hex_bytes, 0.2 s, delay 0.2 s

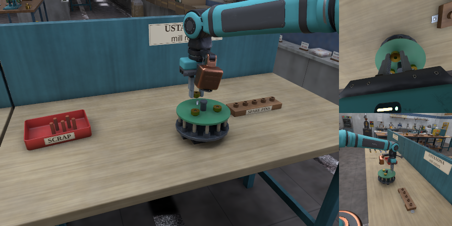R 91 362 801, -1 100 0, 95 0 30, 25. Base. Camera 1294, 0 48 88, 100 0 0

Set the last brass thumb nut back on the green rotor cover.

8037F58068068077EBFEE800800800
